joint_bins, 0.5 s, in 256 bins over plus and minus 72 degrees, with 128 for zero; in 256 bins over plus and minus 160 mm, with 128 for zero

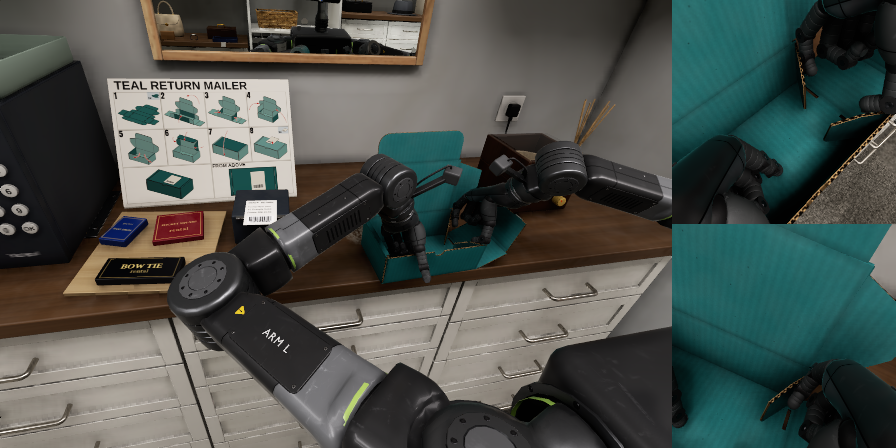R joints 94 39 -76 113 67 -78 79, 498 -64 57, -10 30 -95, 99 2 -10, 38, tips 14 11 114, 14 84 116, 7 44 74, -10 40 66, -22 39 60. L joints 85 39 -68 109 86 -79 59, 442 52 33, -44 -29 -85, -88 32 35, 63, tips 15 7 124, 16 -98 126, 6 -43 74, -10 -40 66, -22 -39 60. Torso joints 216. Base. Camera -15 356 485, 79 -21 -58, -22 -97 6

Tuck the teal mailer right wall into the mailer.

130 132 133 135 122 133 139 126 129 125 132 129 133 134 128 128 128 128 128 128 128 128 128 128 128 128 128 128 128 128 169 128 128 128 126 126 126 128 128 128 128 128 128 128 128 128 128 128 128 128
